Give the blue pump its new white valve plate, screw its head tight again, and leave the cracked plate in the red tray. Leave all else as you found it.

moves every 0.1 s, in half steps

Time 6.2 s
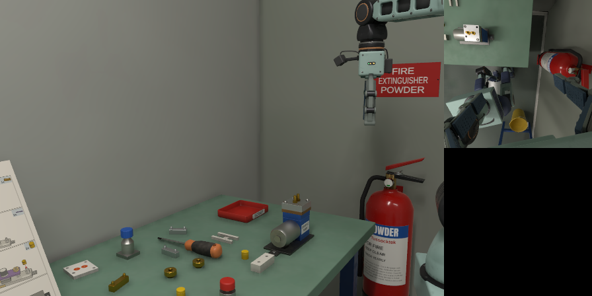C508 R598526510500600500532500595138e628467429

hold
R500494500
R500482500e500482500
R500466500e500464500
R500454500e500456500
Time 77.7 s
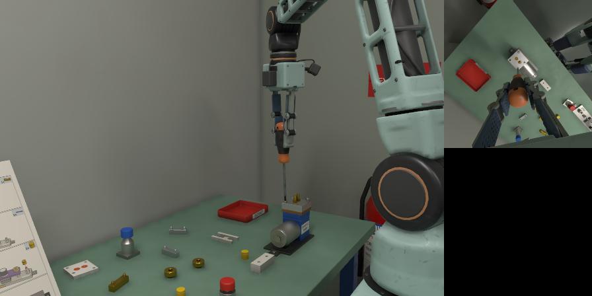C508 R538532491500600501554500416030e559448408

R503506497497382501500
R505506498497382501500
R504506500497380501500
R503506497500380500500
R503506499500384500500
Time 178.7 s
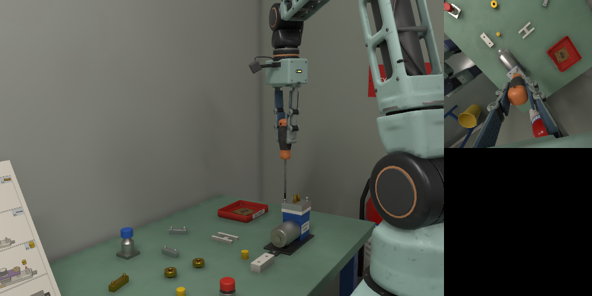C508 R540530494500600500442500582030e561449410

R497504497502432501500
R498506499500484500500
R502506501500546500500
R504508500500592500500
R505508498500614500500
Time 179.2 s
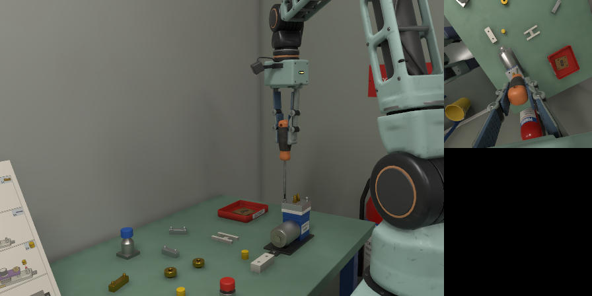C508 R540530493500600500446499584030e562448410

R506508496500620500500
R503508497498620499500
R501508496498620499500
R502508494500620500500
R500508494500620500500
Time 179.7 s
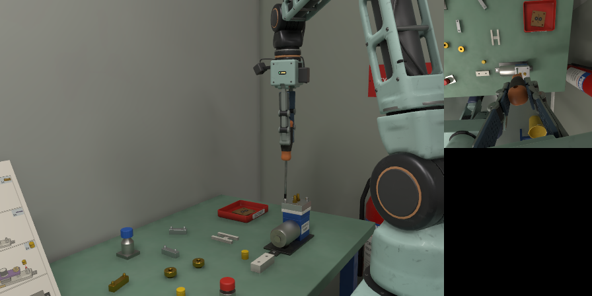C508 R540530492500600501551500586030e561448408

R498508495500620500500
R496508500498622499500
R499508497499620502500
R501508498499620502500
R497508497500618500500
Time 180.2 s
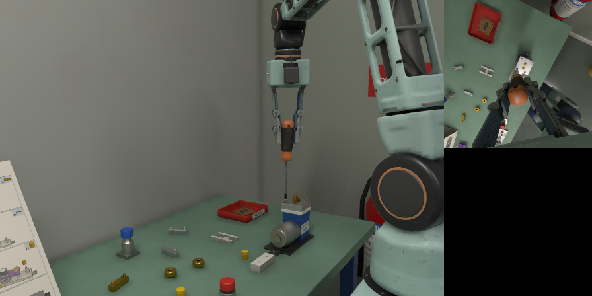C508 R540530491499600500600501492030e560448407

R496508500498620499500
R497508497500620500500
R496508499500622500500
R496506500498620499500
R495506502498620499500
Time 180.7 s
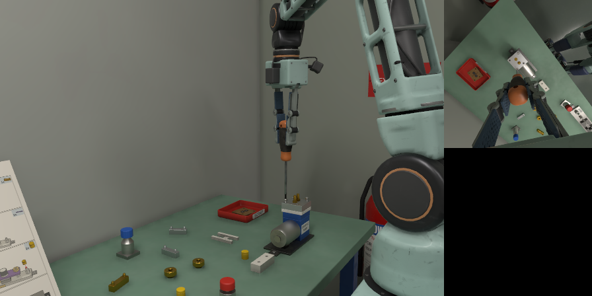C508 R539530491500600500536500407030e558448407

R495506502500618500500
R497506503500620500500
R496506505500620500500
R496506505500612500500
R499506504500572500500
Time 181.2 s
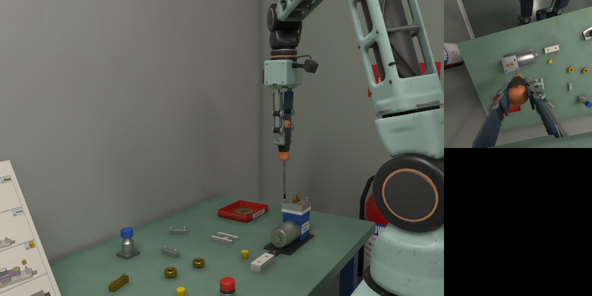C508 R538530492500600500435500424030e555449407

R499506502500526500500
hold
hold
R500500500
R500496500500492500500
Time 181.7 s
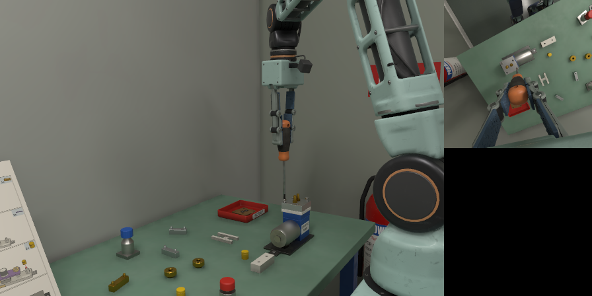C508 R538530492500600500427500432030e555449407

R500496496500452500500
R500496496498408499500
R501498496498386499500
R504500495500382500500
R504500495500384500500
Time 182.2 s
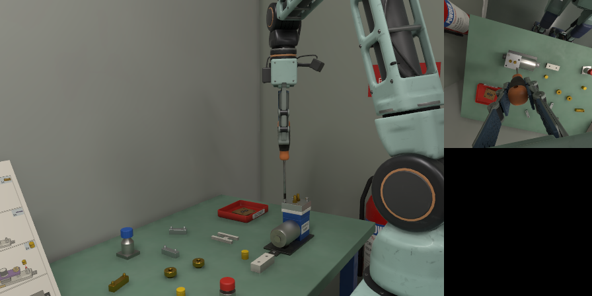C508 R538530492500600500488500401030e557448407

R505498493500384500500
R505500498500382500500
R507500498500384500500
R506500502498382499500
R505500504498384499500
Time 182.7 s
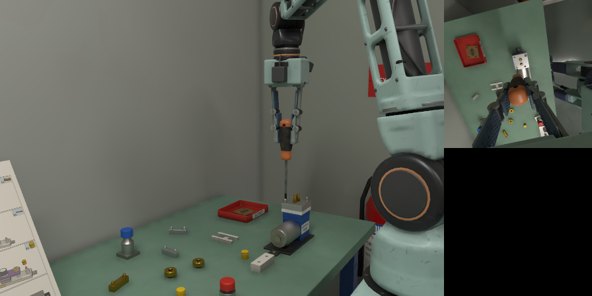C508 R539530491500600500583500445030e559448407

R506500502500384500500
R506498502500382500500
R505498504500384500500
R502500505500382500500
R502500507500382500500
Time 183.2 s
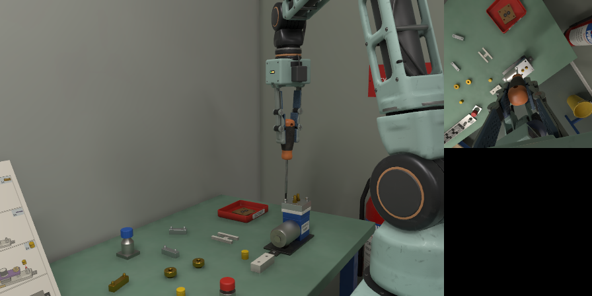C508 R541530492500600500581500559030e560448408

R502500507500382500500
R500500506500382500500
R498500506500384500500
R496500505500382500500
R494500504500382500500
